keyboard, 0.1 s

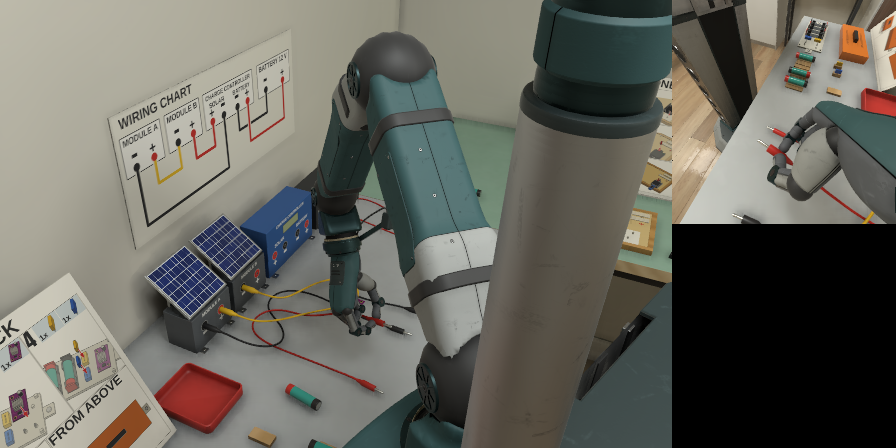R 67 726 802, 55 84 1, -48 33 -81, 0, tips 18 33 108, 19 53 109, 6 45 62. Base. Camera 811, 0 54 84, 100 0 0

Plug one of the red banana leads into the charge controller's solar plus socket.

> a5 r6 w9 i4 e8 l3 x1 index 0 -1 -1
